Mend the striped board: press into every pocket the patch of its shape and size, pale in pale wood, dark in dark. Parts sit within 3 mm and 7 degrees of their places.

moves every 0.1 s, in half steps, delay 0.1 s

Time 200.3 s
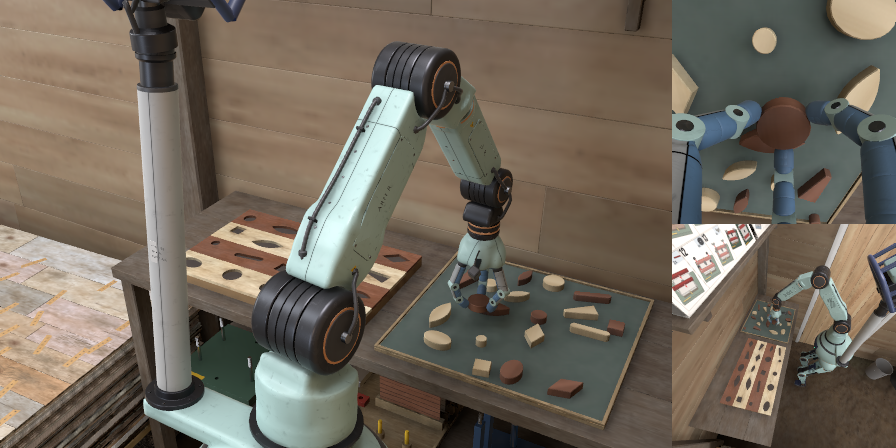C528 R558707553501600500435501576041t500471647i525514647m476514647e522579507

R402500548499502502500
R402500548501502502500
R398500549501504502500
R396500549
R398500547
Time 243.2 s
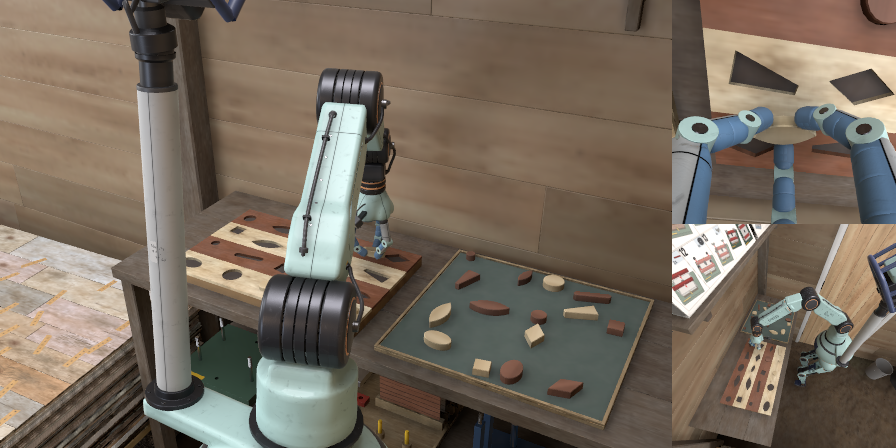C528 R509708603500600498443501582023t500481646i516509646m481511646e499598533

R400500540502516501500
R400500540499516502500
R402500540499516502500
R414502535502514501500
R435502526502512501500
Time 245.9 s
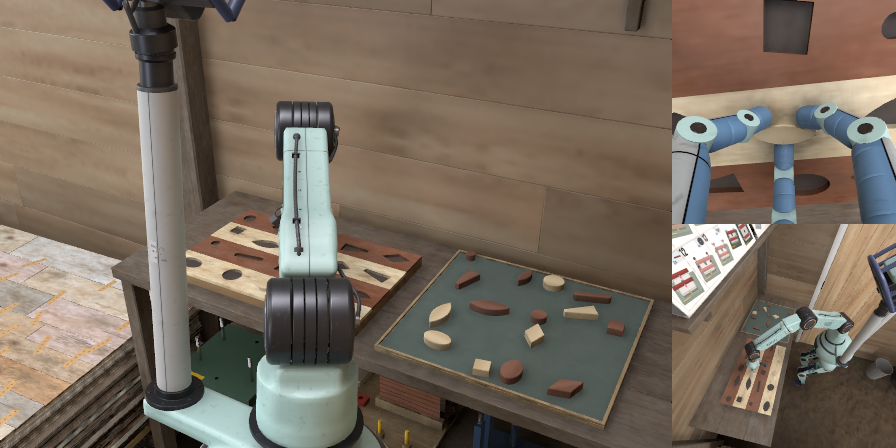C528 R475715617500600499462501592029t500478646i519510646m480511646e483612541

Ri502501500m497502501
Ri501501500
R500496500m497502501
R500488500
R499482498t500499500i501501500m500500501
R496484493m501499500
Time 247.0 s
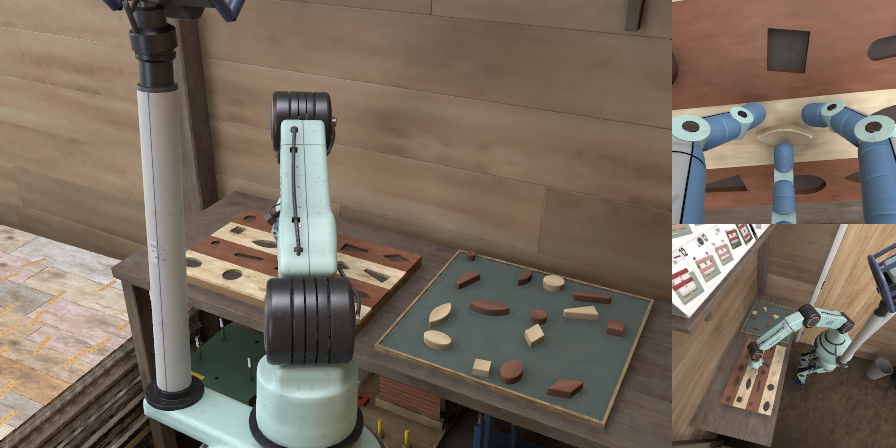C528 R472712613500600499462501592035t500474647i522512646m477513647e482607539

R500510500
R501508498500500500500i501500500
Rm500501501
hold
hold
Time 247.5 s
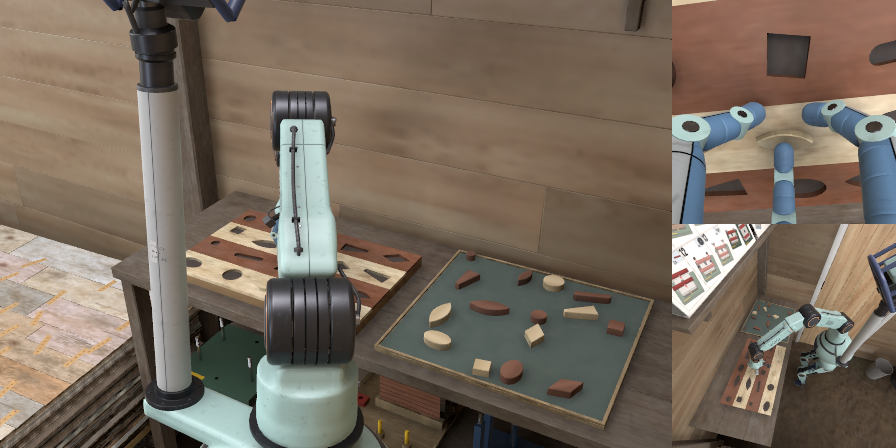C528 R472713613500600500462500592035t500474647i522513646m478513646e482607539

hold
R505492497t500495499i504503500m495504501
R512478493m494504501
R535472485t500497500
R559476474m499500500
R580484465500502500500
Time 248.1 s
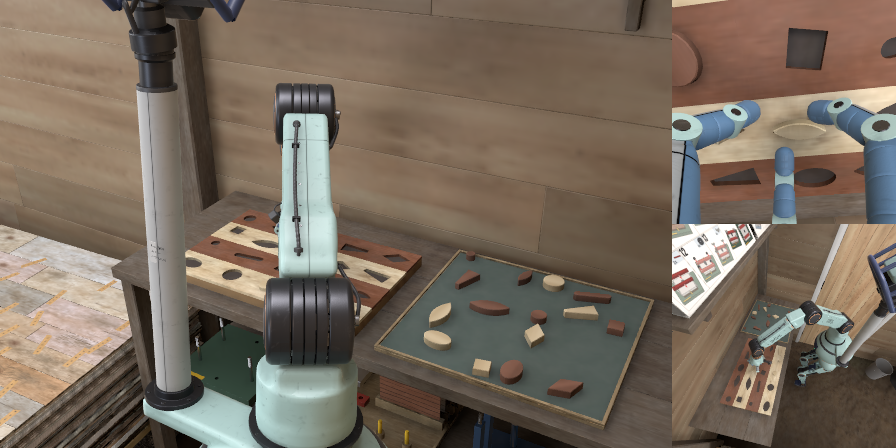C528 R479709610500600499462501592046t500470647i526515646m473516647e486601536

R596490457
R601496455
R601498455
R601500456498502499500
R601500456
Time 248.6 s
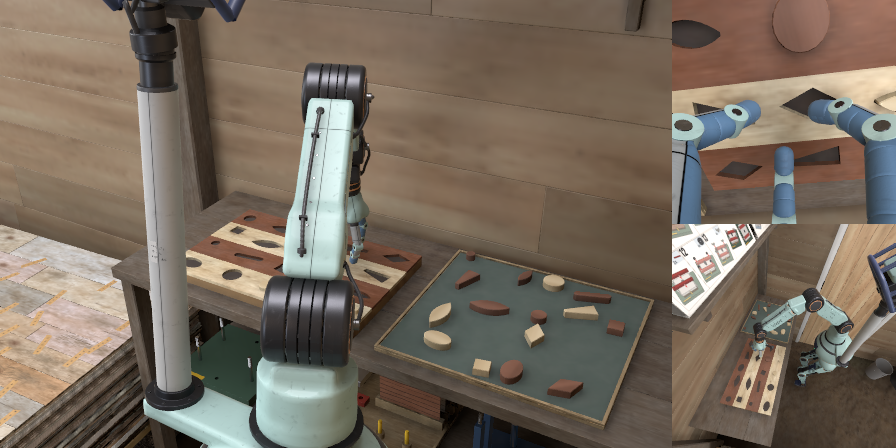C528 R506707598499600499463500593045t500470647i526515646m473515647e499592529

R599500456501502498500
R602500453501502498500
R604500453
R601500456
R601500456498502499500
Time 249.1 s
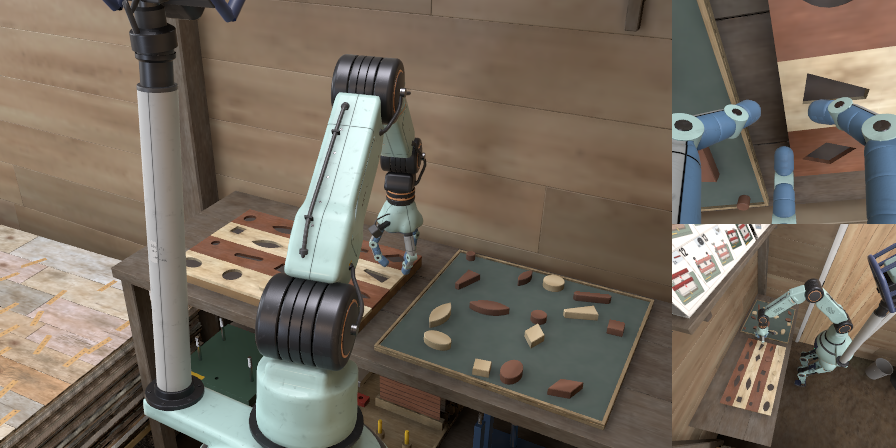C528 R533707585500600500464500593045t500470647i526515646m473515647e512588522

R601500455
R601500455501502498500
R601500455
R603500455
R601500455498502499500
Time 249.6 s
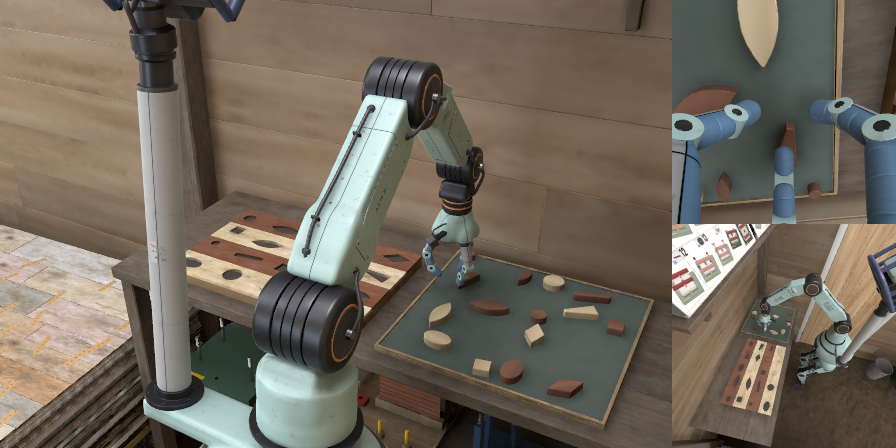C528 R561707573500600500465500594045t500470647i526515646m473515647e525589516

R599500456
R601500455
R601500455501502498500
R601502455
R601500455
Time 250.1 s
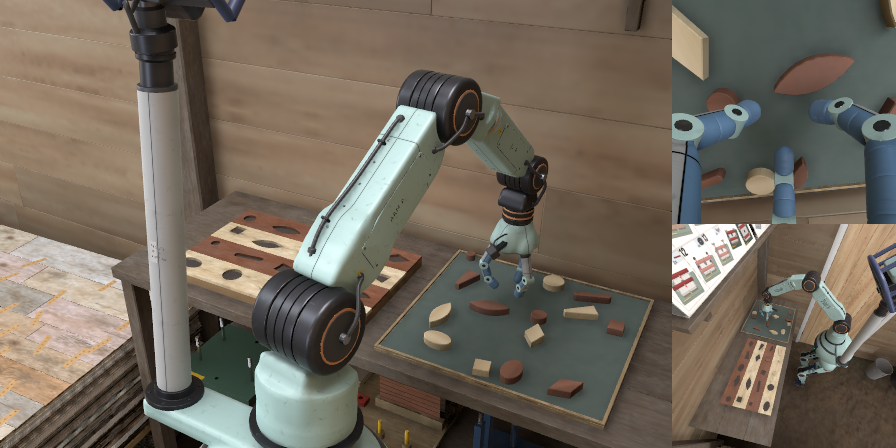C528 R588707561499600500467500594045t500470647i526515646m473515647e538594511

R601500456
R601500455501502498500
R601500455
R603500455
R599502456498502499500
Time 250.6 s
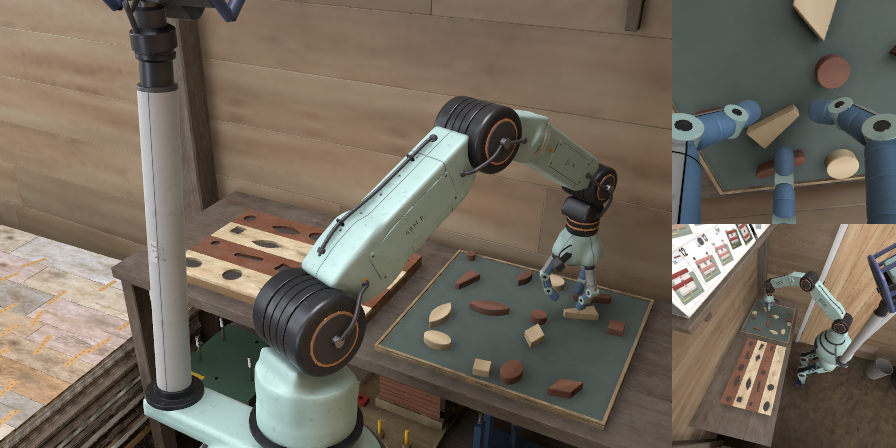C528 R616707548499600500468500595045t500470647i526515646m473515647e552605505

R582512464
R564522471
R540530482
R523532490501502498500
R509534496
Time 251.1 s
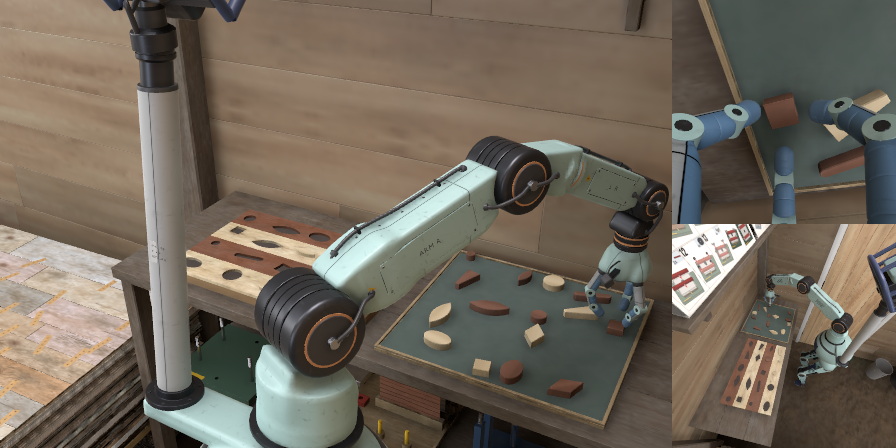C528 R631713541499600499469501595045t500470647i526515646m473515647e561618501

R502532501
R499526502
R499516502
R500508500
hold
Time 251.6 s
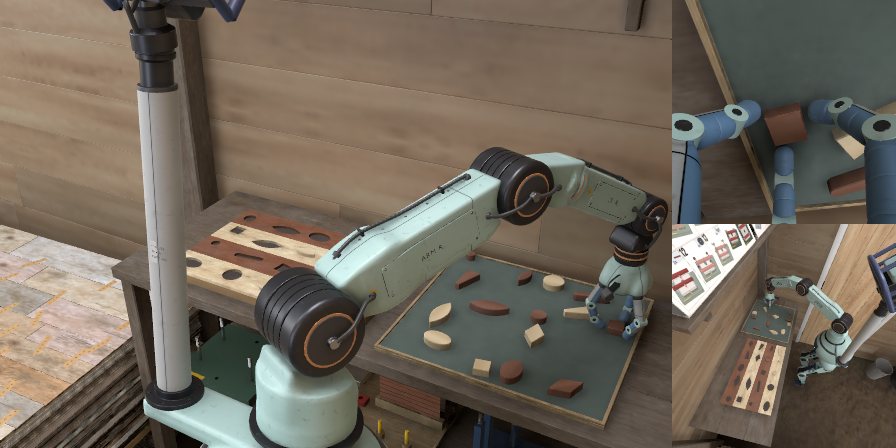C528 R631719542500600499469501595045t500470647i526515646m473515647e562622502

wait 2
Rt500505500i491495501m505497500
hold
Rt500505500i496497500m505497500
Rt500505500i497498499m505497499
Rt500502499i496498498m503498498
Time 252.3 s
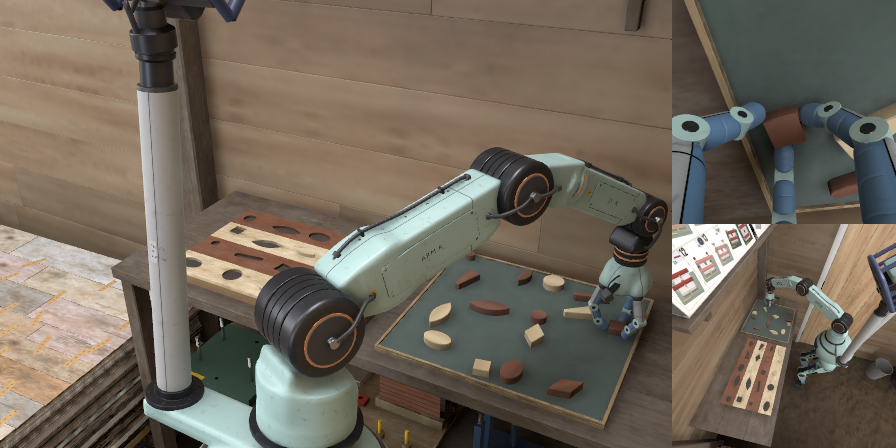C528 R631719541500600499469501595034t500475647i520512647m477513647e562622502

Rt500503499i493496498m505497498
R500492500t500503498i494497498m504497498
R500474500
R491462504i499500500
R475456508500502500500
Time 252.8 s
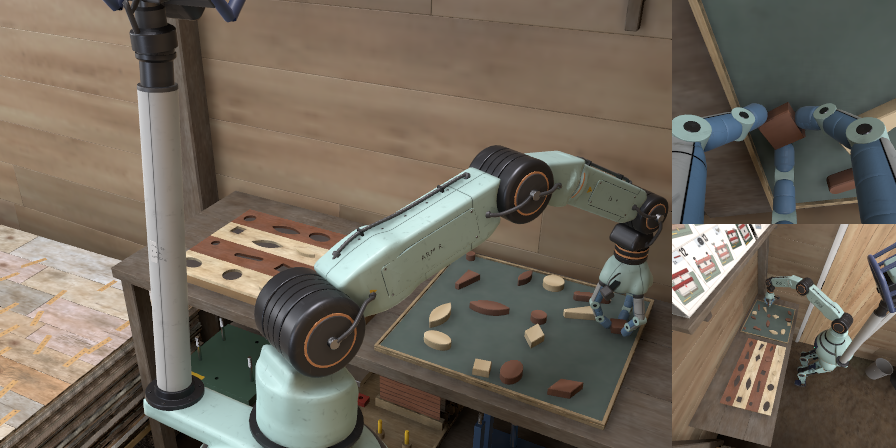C528 R631715541500600499469501595029t500476646i516509646m479513646e561618502

R454462517
R431470525500504500500
R415482531500504500500
R401490536499504502500m503496498
R397498537499504502500
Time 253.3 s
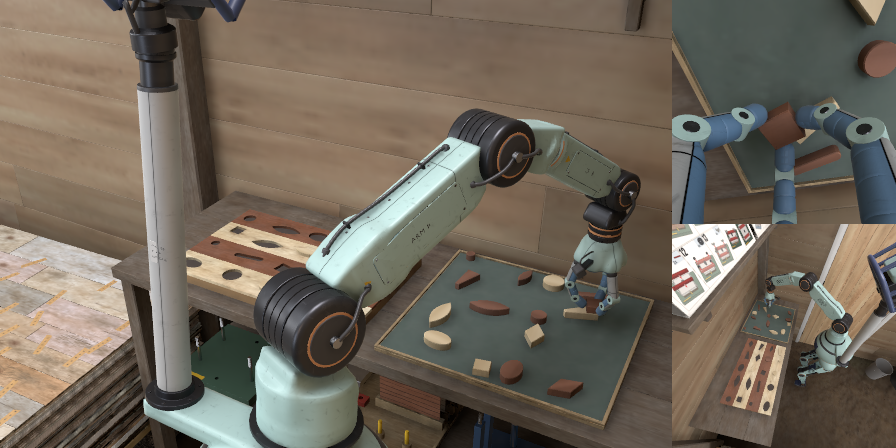C528 R614708548500600500472501596030t500476646i517510646m479513646e550602505

R392500540500506500500
R392500540
R393500538499504502500
R395500538499504502500
R397500539499506502500
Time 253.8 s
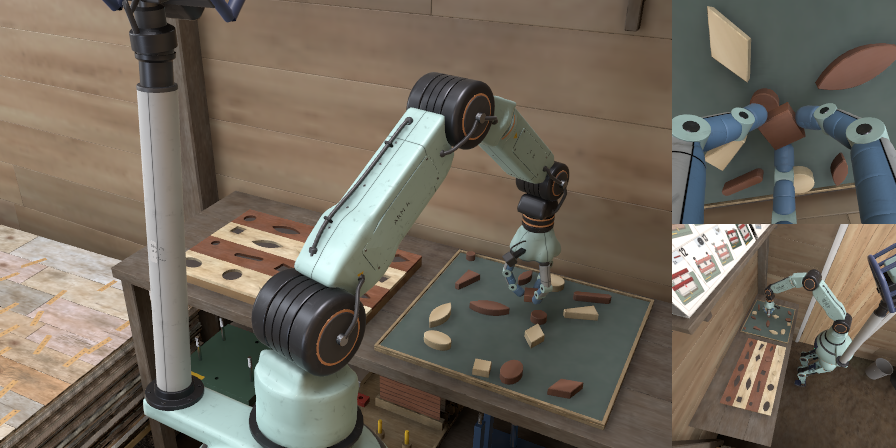C528 R585708558501600499476501597030t500476646i517510646m479512646e535591510

R395500538
R395500538499504502500
R397500539501504502500
R397500537502504501500
R395500538500504500500
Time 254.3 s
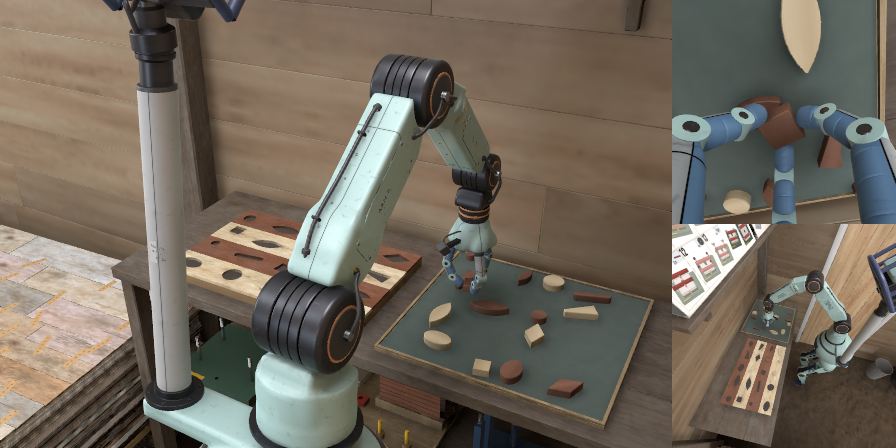C528 R557708568500600499480501598030t500476646i517510646m479512646e522585515

R393498538499504502500
R395500538499504502500
R395500538499506502500
R395500538
R395500538502504501500
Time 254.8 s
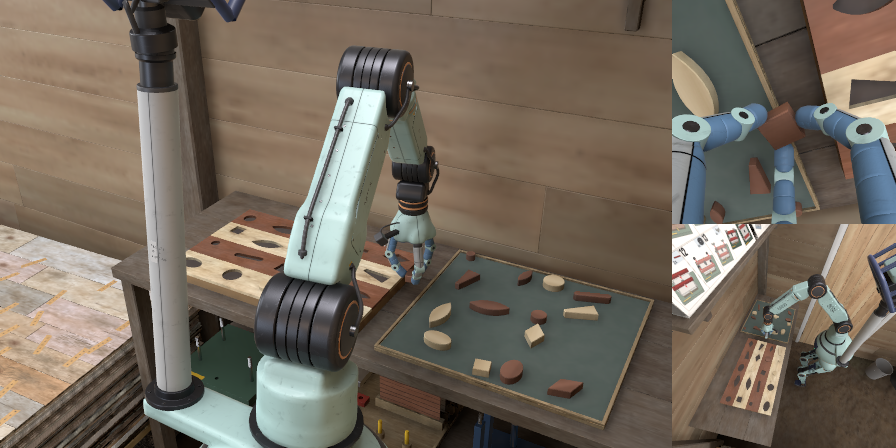C528 R528707579501600499485501599030t500476646i517510646m479512646e508584520

R393502538502504501500
R393500538499504502500
R394500540499504502500
R394500540501506502500
R395500538
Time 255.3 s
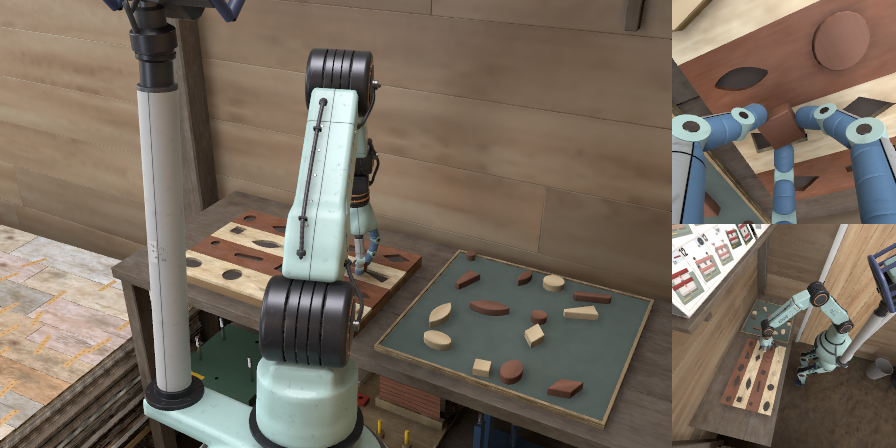C528 R499707589501600499489501599030t500476646i517510646m479512646e495587526

R393500536500504500500
R393500538500504500500
R395500538499504502500
R406500533499504502500
R431500525502504501500
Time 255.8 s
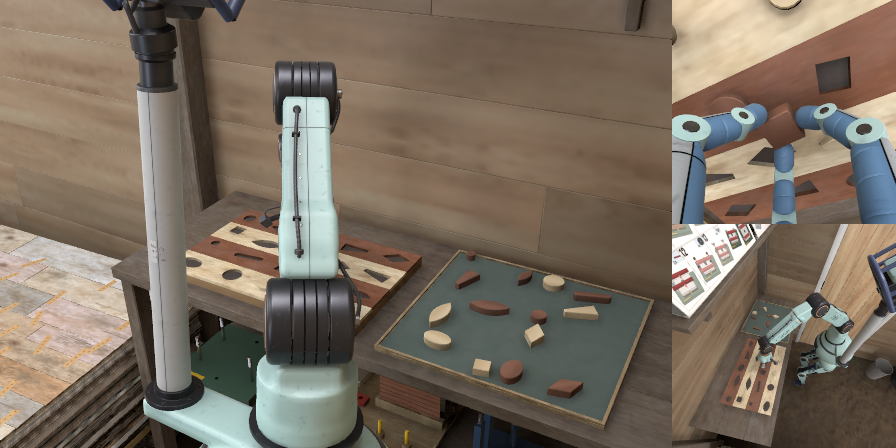C528 R471707599501600498493502600030t500476646i517510646m479512646e481594531

R461500514
R484500506
hold
hold
hold
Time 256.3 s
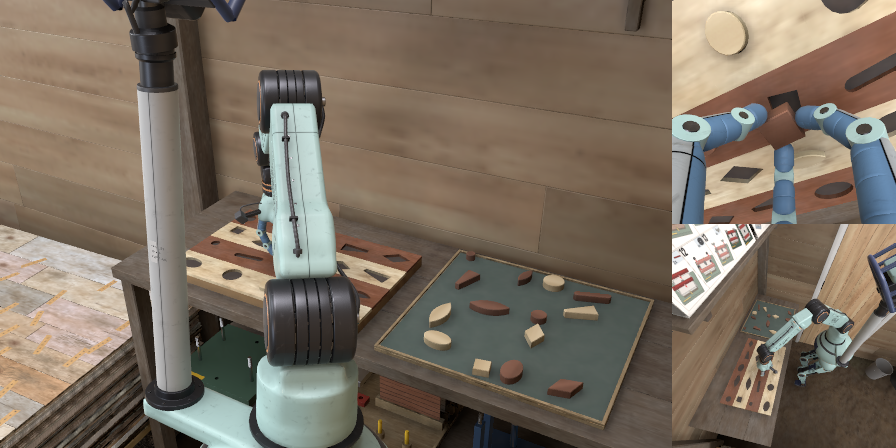C528 R463707602501600499494501600030t500476646i517510646m479512646e478596532

R499500502500516500500
R499500504500532500500
R498504506499536502500
R497508505499532502500
R499516502500520500500
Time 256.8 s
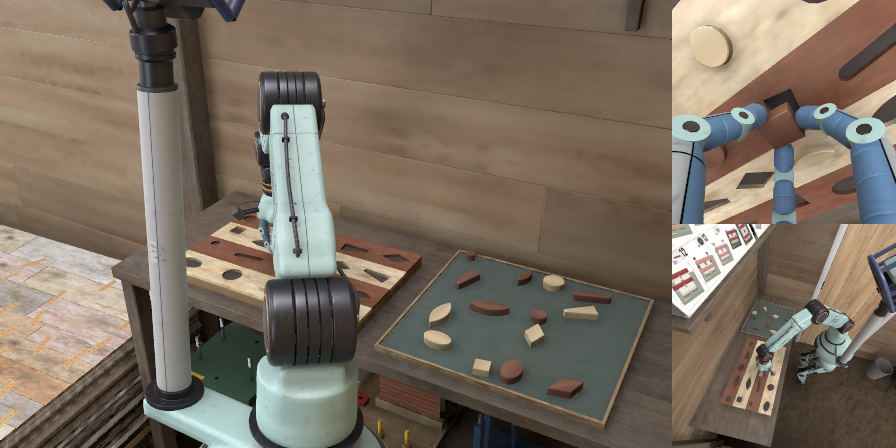C528 R463708603500600499518501598030t500476646i517510646m479512646e478597533

R500522500
R500524500
R500522500
R500518500
R500514500
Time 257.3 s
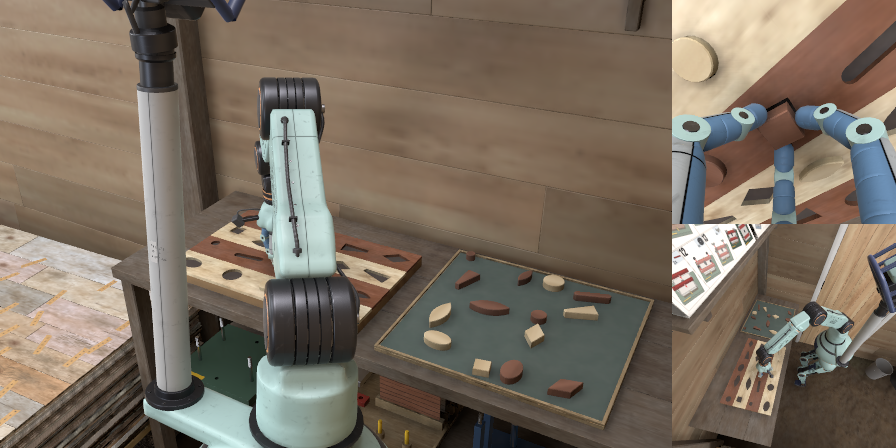C528 R463714603500600499522501598030t500476646i517510646m479512646e477600535

R500508500
R500506500
hold
hold
Rm502497499
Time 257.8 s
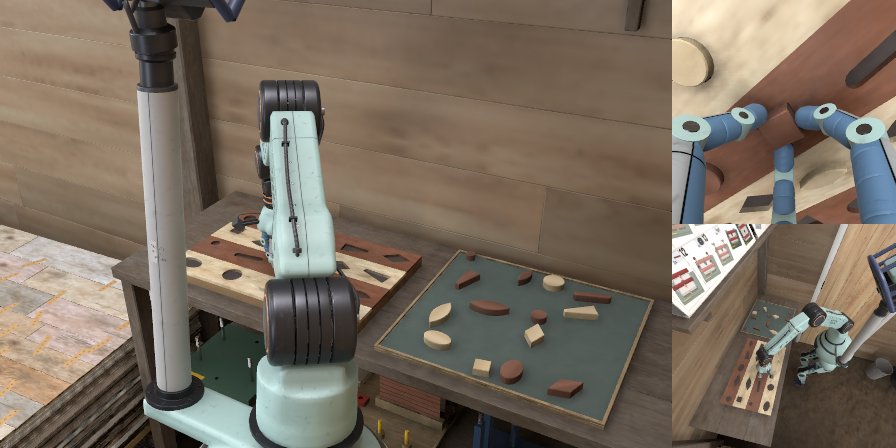C528 R463715603500600499522501598030t500476646i517510646m479512646e477601535

Rt500501500i499500500m501499500
Rt500499500i501501500m499501500
Rt500497500i503502500m497502500
Rt500495500i505503500m495503500
Rm496502500
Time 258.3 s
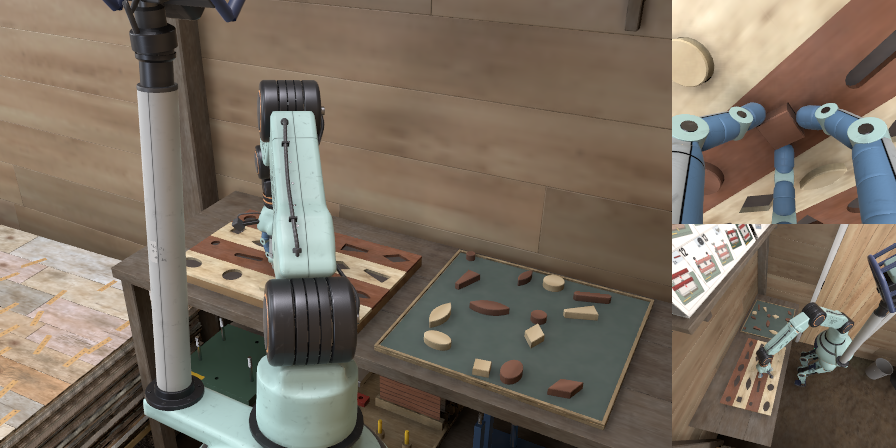C528 R463715603500600499522501598035t500473646i519511646m476514646e477601535

Rt500499500
Rm498501500
hold
R500492500
R500484500i501500500
R492484498t500499500i505502500m501499500
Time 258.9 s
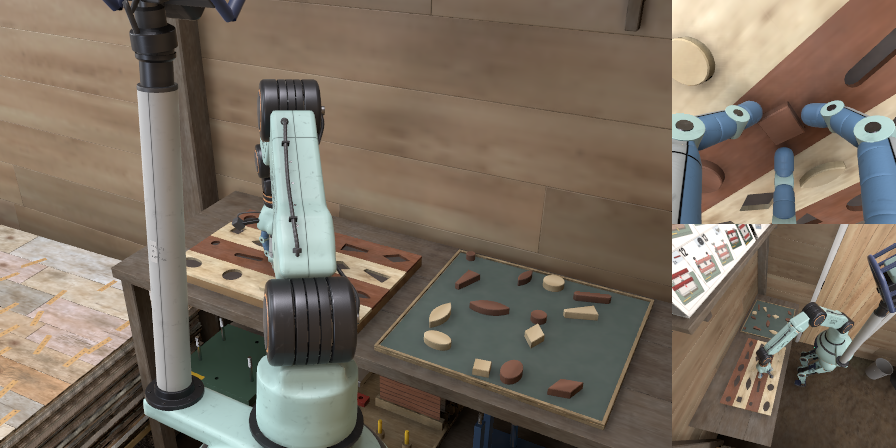C528 R463714603500600499522501598041t500471646i521513646m473516646e477600535

R483488493
R472494488
R466500487t500499500
R475506491
R491510495i500501500
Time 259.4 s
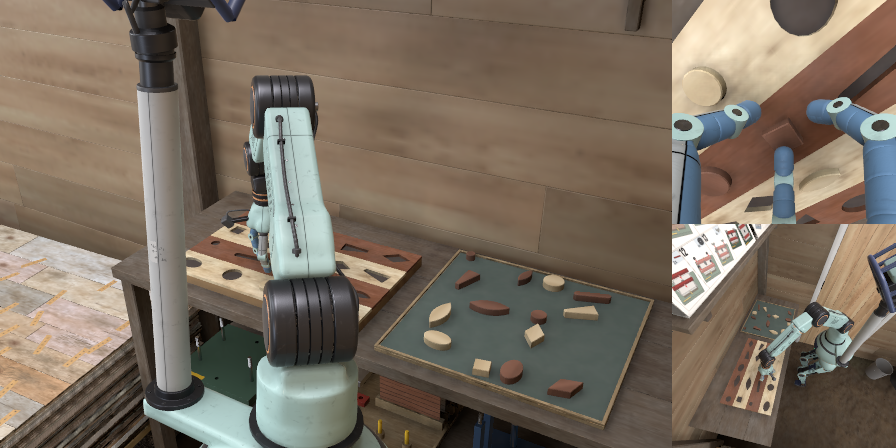C528 R456713601500600499521501598044t500470646i526515646m474515646e474598533

R498510499
R500506500
Rm499501501
hold
R498506499
Rm499501502
R501504498t500498500i502501500m497502502
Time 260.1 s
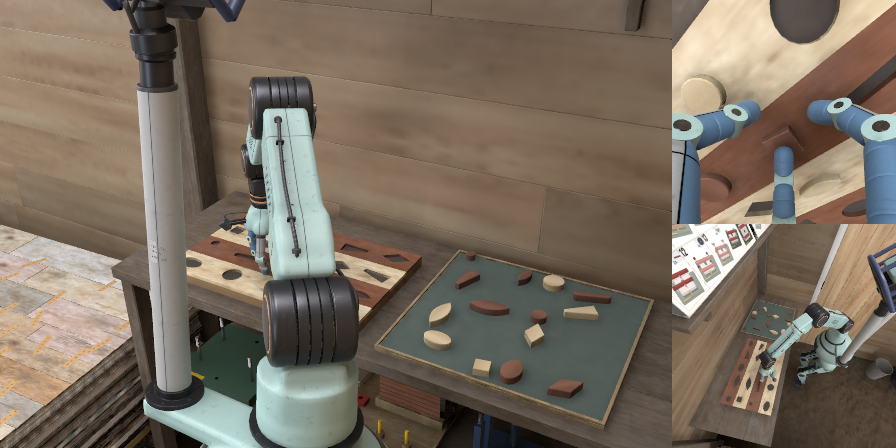C528 R456713601501600500522500598044t500470646i526515646m474515646e474599534

R505492497
R513480491t500498500m496502501
R530472479499496502500m498501500
R549474463500494500500
R569482450500494500500m501499499
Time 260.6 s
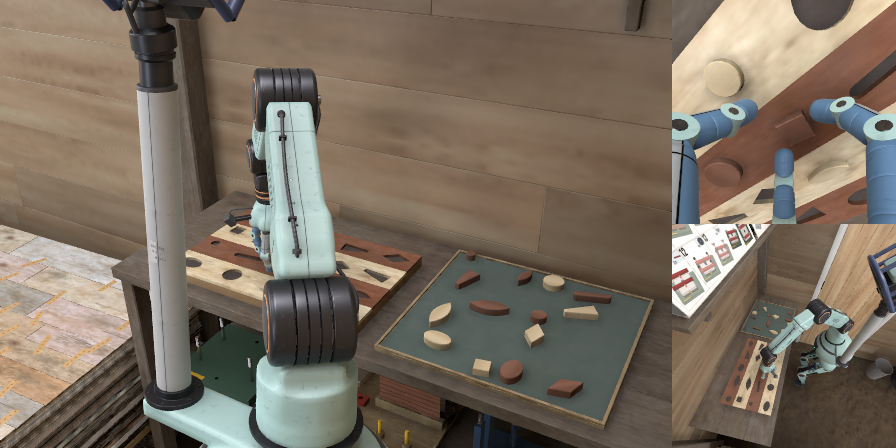C528 R462708596500600500519500598049t500468646i528516646m471517647e478592530

R582490439500494500500
R590496435498492499500
R590500435498492499500
R587500436498494499500
R587500436500494500500
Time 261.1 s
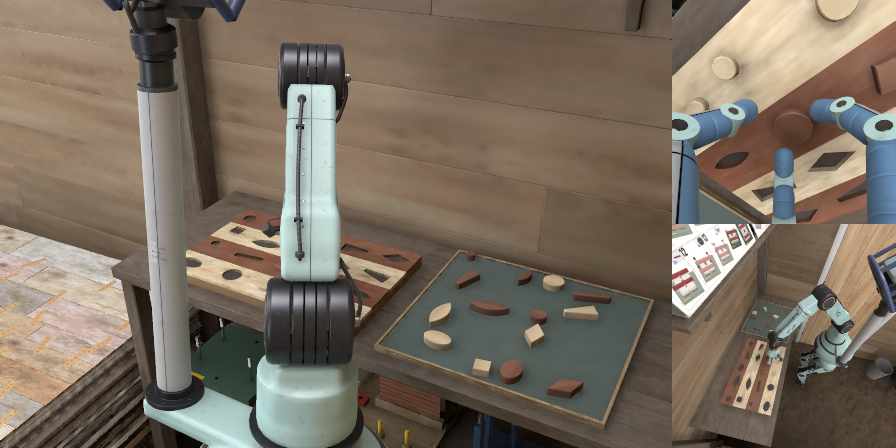C528 R485707579500600499513501599049t500468646i528516646m472516646e490581520

R590500435501492498500
R588500434499492498500
R587500436498494499500
R587500436498494499500
R587500436499494498500
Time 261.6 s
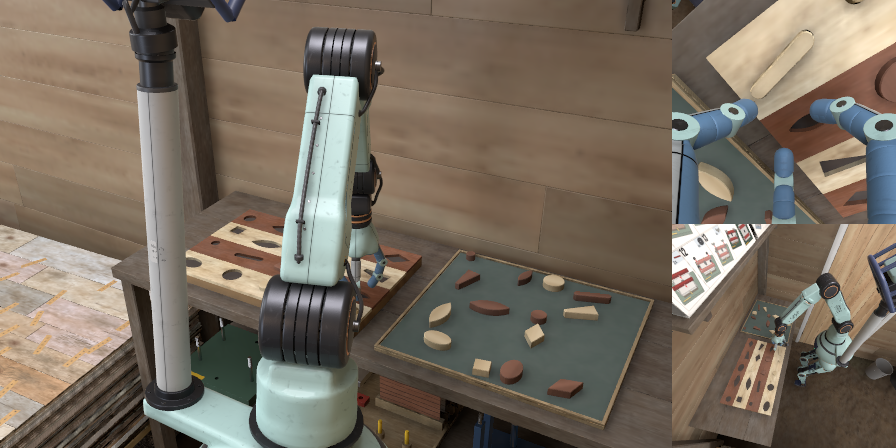C528 R509707561499600500506500600049t500468646i528516646m472516646e502574511

R587500436499494498500
R587500436500492500500
R587500436500492500500
R587500438499494498500
R587500436499494498500
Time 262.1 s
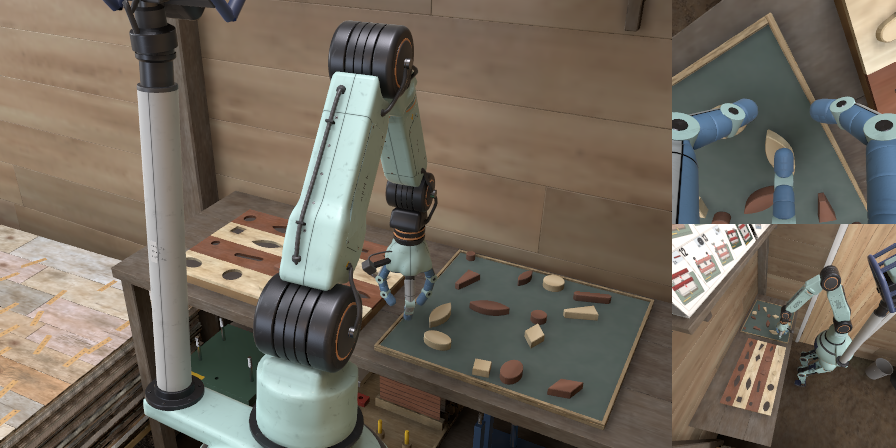C528 R533707544499600500499500600049t500468646i528516646m472516646e512571502

R587500436499494498500
R587500436499494498500
R587500436498494499500
R590500435498492499500
R589502437499492498500
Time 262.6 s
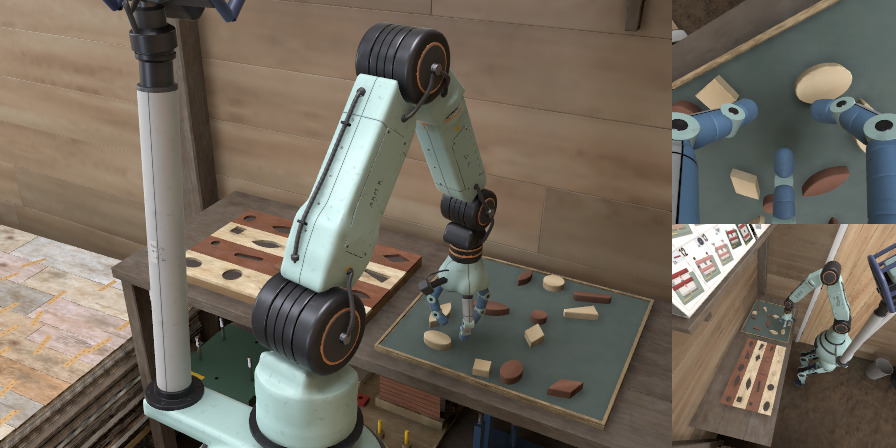C528 R557707527499600500493500600049t500468646i528516646m472516646e523571494

R587500438499494498500
R585500438498494499500
R587500436498492499500
R588500434499492498500
R587502438501494498500
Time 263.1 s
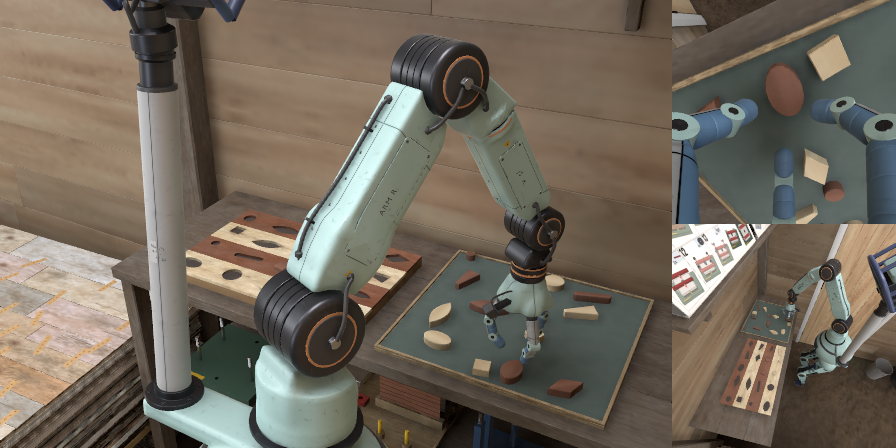C528 R581707509499600500486500599049t500468646i528516646m472516646e534574487

R572512449500494500500
R559520458498494499500
R536528474499496498500
R518532486
R508534494499498498500
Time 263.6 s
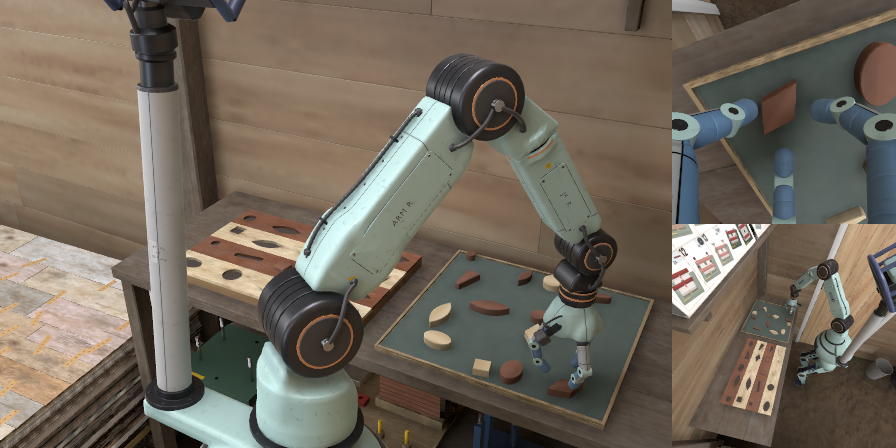C528 R594713500499600500482500598049t500468646i528516646m472516646e544580484

R502532499
R500526500500500500500
R500516500
hold
hold
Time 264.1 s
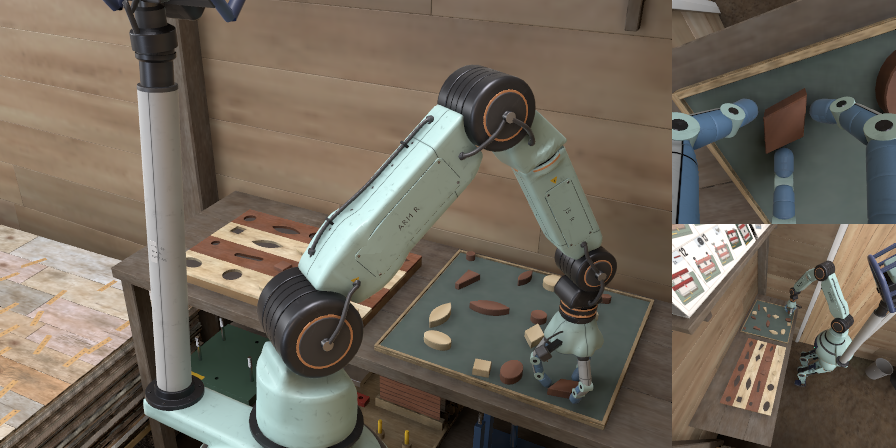C528 R594719499499600500481500598049t500468646i528516646m472516646e548584485

hold
Rt500510500i492495500m509495500
Rt500503499i497498499m503498499
Rt500503500i497498500m503499500
Ri496498500m504498500
Rt500499501i497498501m503498501
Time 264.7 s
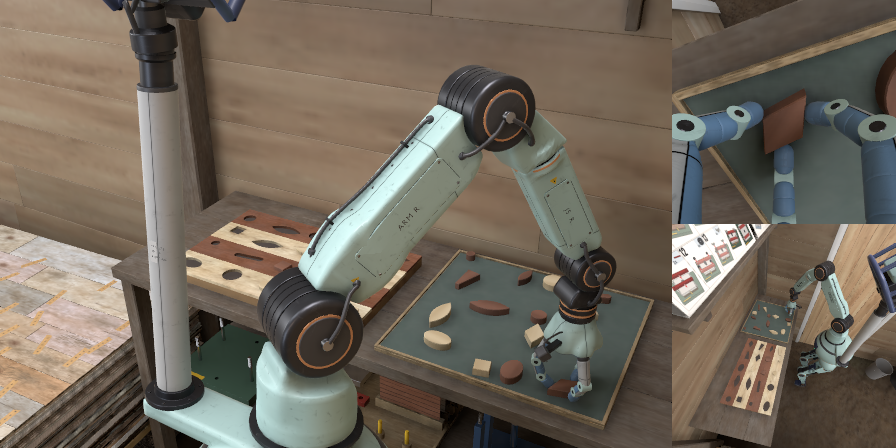C528 R594719499499600500481500598039t500472646i524514646m476514646e547584485

Ri496498500m503498500
Rt500503499i498498499m502499499
Rt500505498i498498498m502499498
R500492500t500506499i498498499m503498499
R500476500t500505499
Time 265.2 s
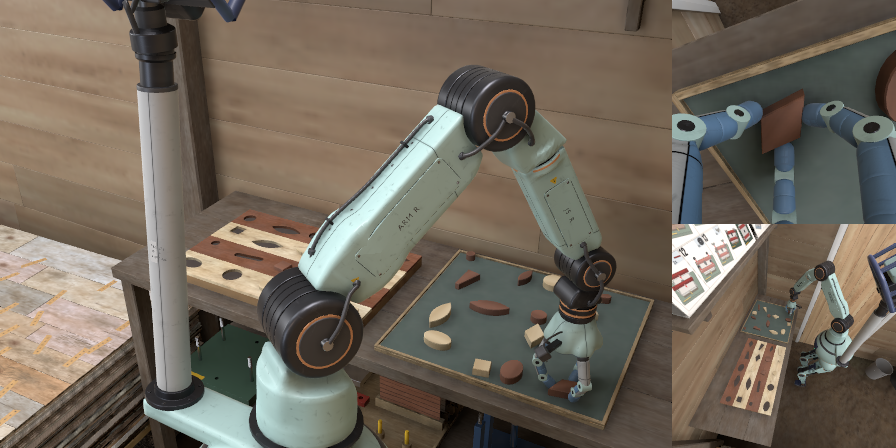C528 R594718499499600500481500598035t500472646i521513646m479513646e547583485

R494464509500502500500i497497499m502497499
R486458521500506500500
R477462541500508500500
R465470563500512500500
R452482580500514500500
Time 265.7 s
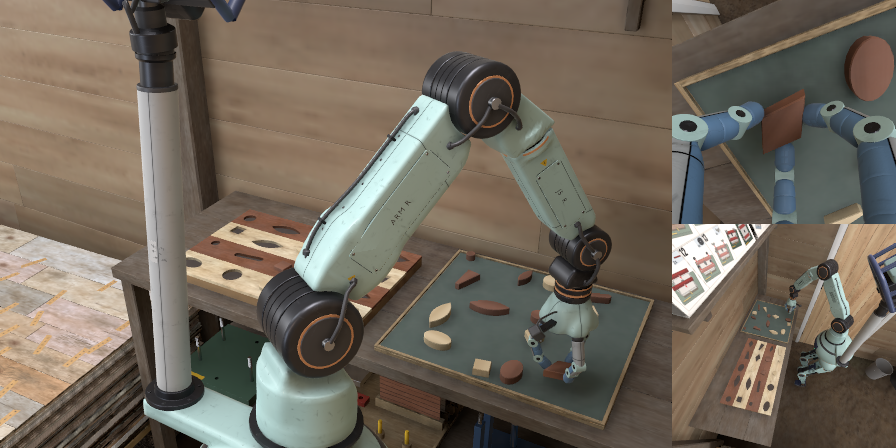C528 R590709506500600500486500599035t500473647i521513646m479513646e539577487

R445494589500514500500
R444500595499514502500
R444500595501514502500
R443500599502514501500
R443500597502514501500
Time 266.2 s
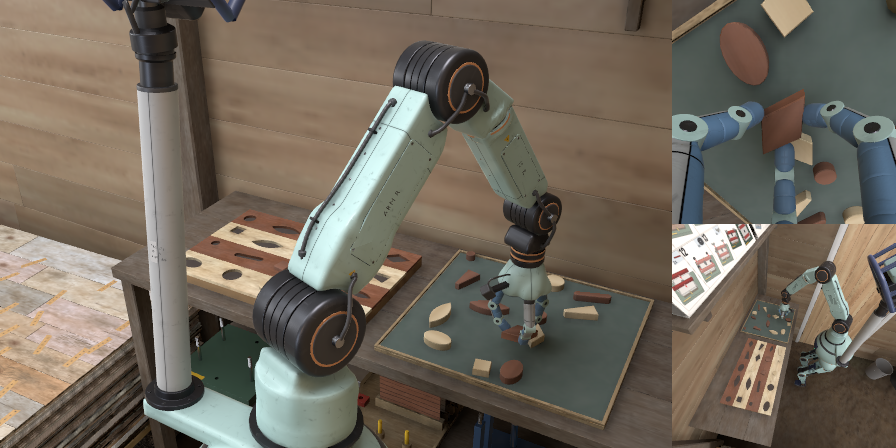C528 R575707530500600499500501600035t500473647i521513646m479513646e531578498

R443500597502514501500
R443500599502514501500
R443500597502514501500i498496499m501497500
R442500594501514502500
R441500596501514502500
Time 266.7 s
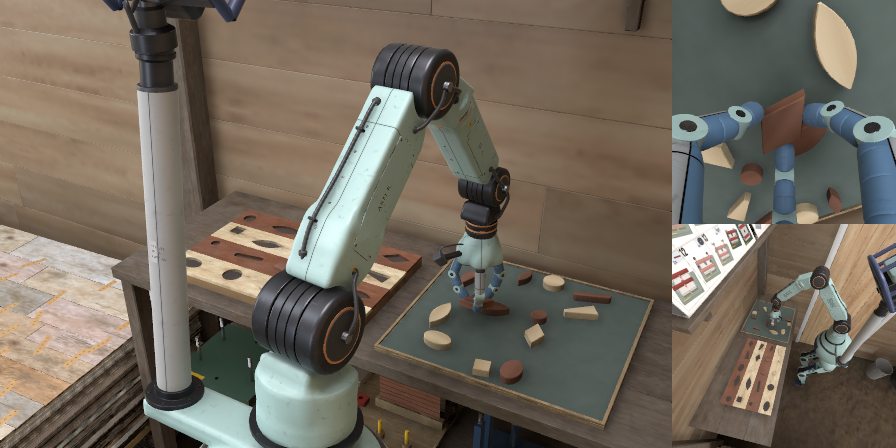C528 R560708557500600499513501599035t500473647i521513646m479513646e524582510

R443500597502514501500
R443500599500514500500
R441500596500514500500
R441500596502514501500
R444500593502512501500
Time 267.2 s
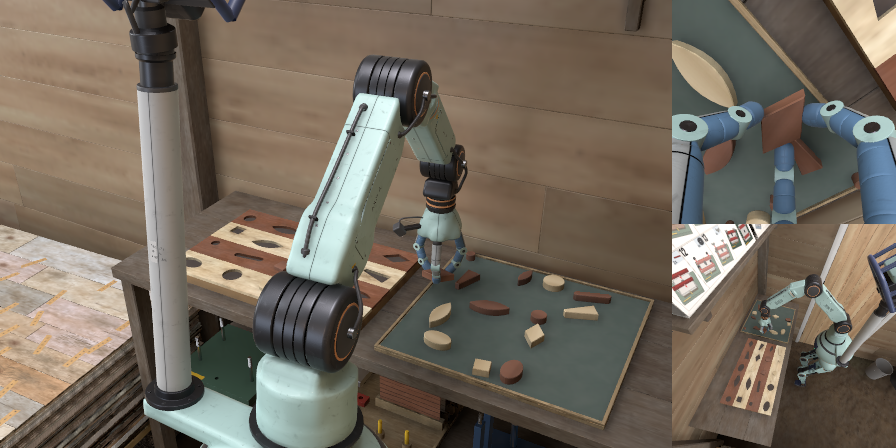C528 R544707583500600498527502596035t500473647i521512646m479512647e517591523

R443500597502514501500
R444502595502514501500
R451502582502512501500
R463500561502510501500
R478500537502508501500
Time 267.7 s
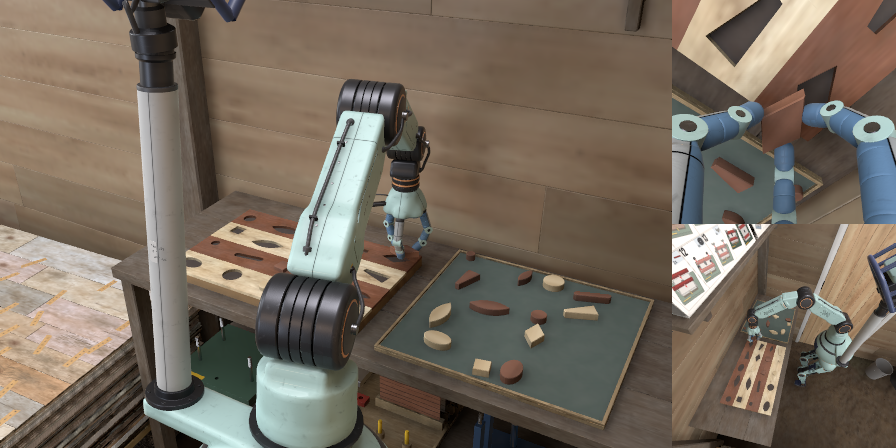C528 R530708607500600499538501592035t500473647i521512646m479512647e510605534

R491500516
hold
hold
R501500498
R500506500
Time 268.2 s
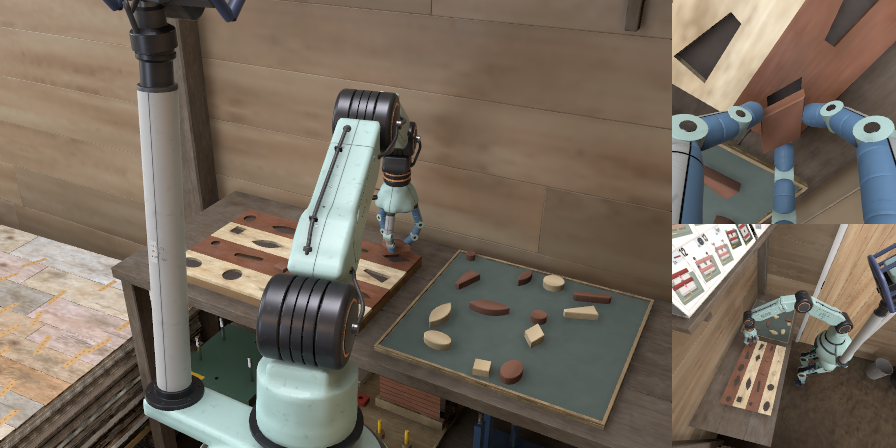C528 R528708610500600499541501591035t500473647i521512646m479512647e509606535

R501518502500498500500
R501526502500496500500
R502526501
R500520500
R500516500
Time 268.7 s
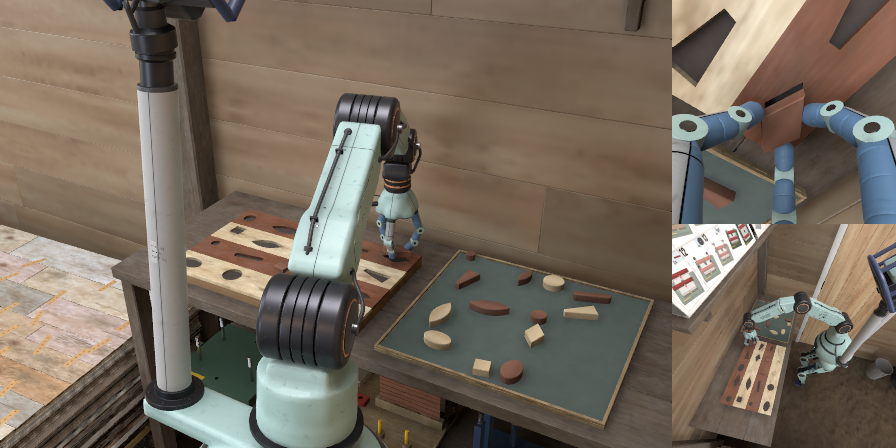C528 R528713611500600499539501592035t500473647i521512646m479512647e510609537

R500512500
R500508500
R500506500
hold
hold
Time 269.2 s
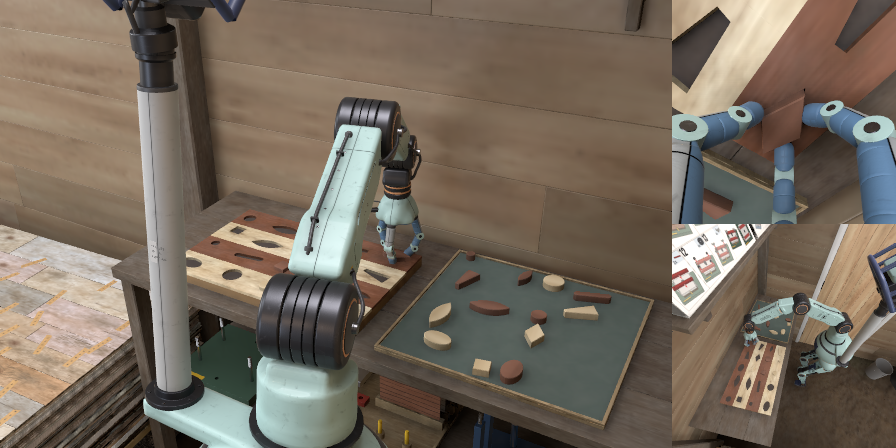C528 R528715611500600499539500592035t500473647i521512646m479512647e510611537

Rt500503499i499498499
Rt500501500i500499500m500499500
Rt500499500i501501500m499501500
Rt500497500i503502500m497502500
Rt500496500i504502500m496502500
hold
Rt500497500
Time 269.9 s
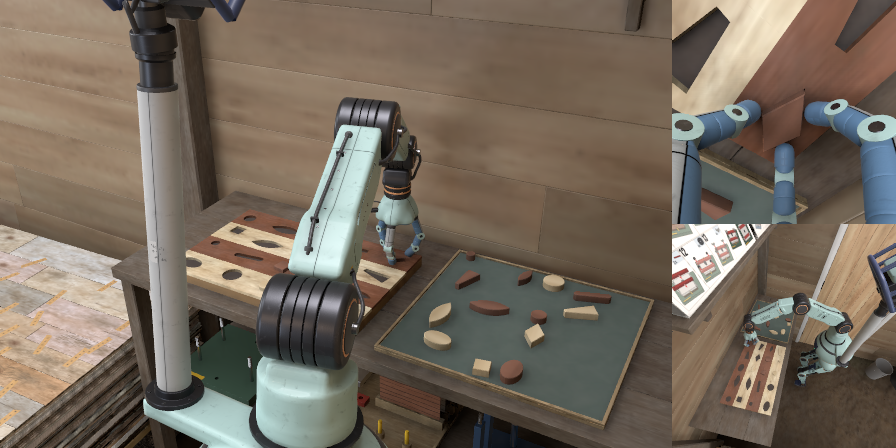C528 R528715611500600499539501592043t500469647i525515647m476514647e510611537

Rm498501500
R500500500m498501500
R500492500
R498484499t500502500m499500500
R490482499i501501500m499500500
R480488497
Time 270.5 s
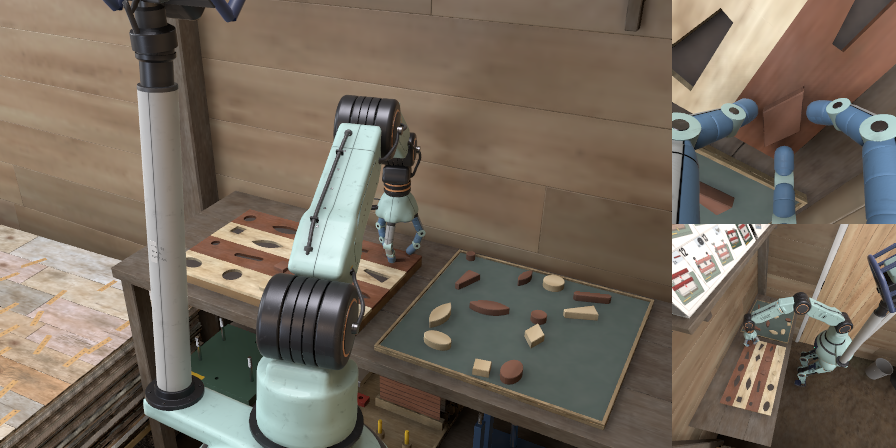C528 R527713611500600500539500592045t500469647i525515647m474515647e509609536

R469496494
R460500494i501500500
R472504497
R488510499
R498510499
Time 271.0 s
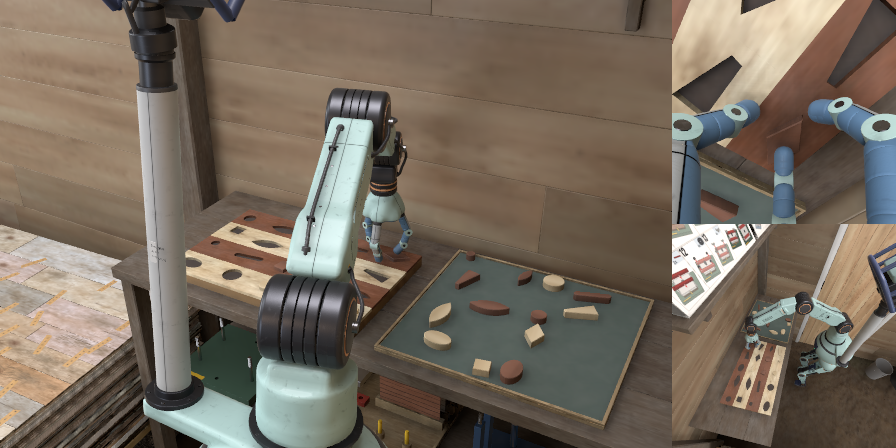C528 R520713609500600500539500592045t500469647i527515647m473515647e506606536

R500508500
hold
R498506499m499501501
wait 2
R503492497499502502500t500498500i501501500m497502501
R509478488499504502500
